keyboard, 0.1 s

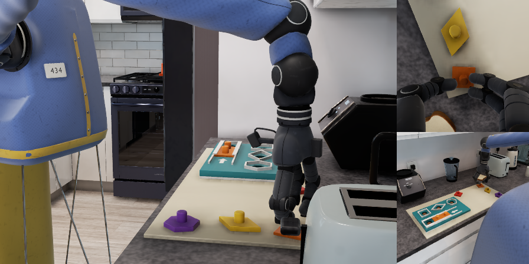R 174 331 869, 3 100 5, 50 -6 86, 21, tips 0 -23 159, 15 21 160, -15 21 160. Camera 370, 0 19 98, 100 0 0

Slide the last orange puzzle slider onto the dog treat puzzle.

> f6
